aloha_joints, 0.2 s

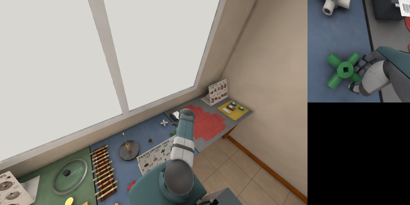R joints 48 88 64 24 0, 423 -383 23, -36 40 -84, 57 -63 -54, 25, tips 15 26 124, 24 66 125, 6 67 125. Torso joints 855. Base. Camera 13 133 1054, 65 -35 -67, -48 -88 0
[0.840, 1.535, 1.109, 0.418, -0.005, 0.26, 0.015, 0.026, 0.124, 0.024, 0.066, 0.125, 0.006, 0.067, 0.125, 0.855, 0.000, 0.000, 0.000]

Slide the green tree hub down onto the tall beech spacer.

[0.840, 1.537, 1.108, 0.419, -0.005, 0.20, 0.015, 0.030, 0.124, 0.024, 0.061, 0.125, 0.006, 0.062, 0.125, 0.855, 0.000, 0.000, 0.000]
